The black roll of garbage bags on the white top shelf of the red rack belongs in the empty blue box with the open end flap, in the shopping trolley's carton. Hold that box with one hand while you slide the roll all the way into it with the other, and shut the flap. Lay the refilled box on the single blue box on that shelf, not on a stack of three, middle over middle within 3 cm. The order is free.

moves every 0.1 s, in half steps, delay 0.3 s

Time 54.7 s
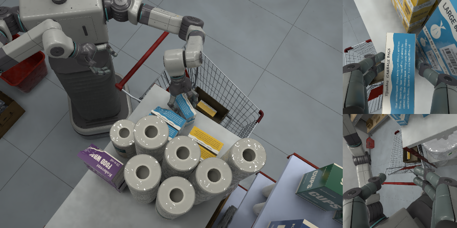C570 R457786408569571512452558434053t500464645i512535647m488534647e329784390 L534807370524587457412501452059t500539645i512462647m488463647e542810469

L497494503
L494474505
L491450511
L492434528
Re503500500 L499432551e504466520
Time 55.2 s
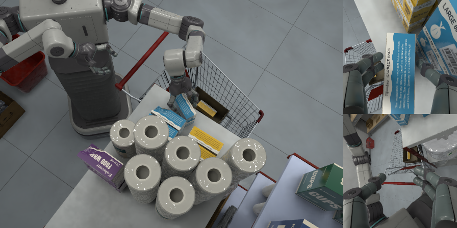C570 R457786408569571512452558434053t500464645i512535647m488534647e329784390 L533805371524587457412501452063t500541645i512460647m488460647e541810468

L510450576e515474551
L519466595
L519476592
L517482581
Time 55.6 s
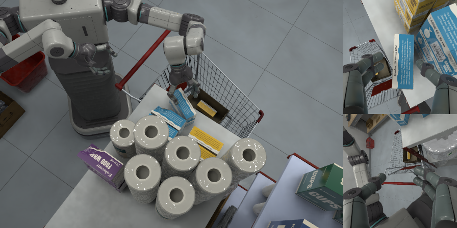C570 R457786407569571512452558434053t500464645i512535647m488534647e329784390 L533794378524587457412501452063t500541645i512460647m488460647e542805469

L510486557500500500500
L504488539
L500492521
hold
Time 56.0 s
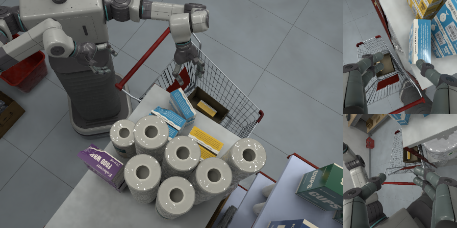C570 R457785408569571512452558434053t500464645i512535647m488534647e329784390 L538790397524587457412501452063t500541645i512460647m488460647e545804483

hold
hold
L497496503
hold
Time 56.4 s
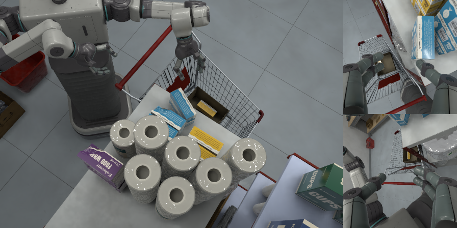C570 R457786407569571512452558434053t500464645i512535647m488534647e329784390 L538789400524587457412501452063t500541645i512460647m488460647e546805487

hold
hold
hold
hold
